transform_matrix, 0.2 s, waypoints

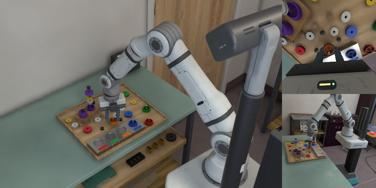R 580 159 52, 0 0 -100, -35 -94 0, 34. Base. Camera -476 750 1161, 64 -45 -63, -57 -82 0
matrix: 0.938 -0.346 0.002 0.580 -0.346 -0.938 -0.003 0.159 0.003 0.002 -1.000 0.052; gripper: 0.034
base: 0.000 0.000 0.000

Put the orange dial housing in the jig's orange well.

matrix: 0.938 -0.346 0.001 0.540 -0.346 -0.938 -0.003 0.155 0.002 0.002 -1.000 0.067; gripper: 0.028
